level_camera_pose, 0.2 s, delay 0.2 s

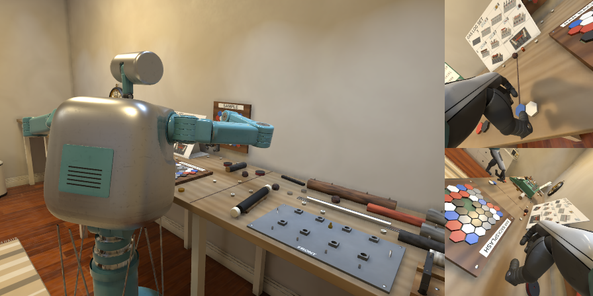R -45 331 1351, -3 100 3, -71 -4 71, 23, tips 16 21 106, 16 73 108, 6 43 74. L -536 406 1401, 2 100 4, -39 5 -92, 23, tips 16 -20 107, 16 -73 108, 7 -43 74. Base. Camera 446, 1 22 97, 100 -5 0
R489583588497600503429496571023t500500500i500500500m500500500 L366602600502600504461505408023t500500500i500500500m500500500 B500500500

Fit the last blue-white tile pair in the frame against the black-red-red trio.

L366602600502600504460505408024t500499500
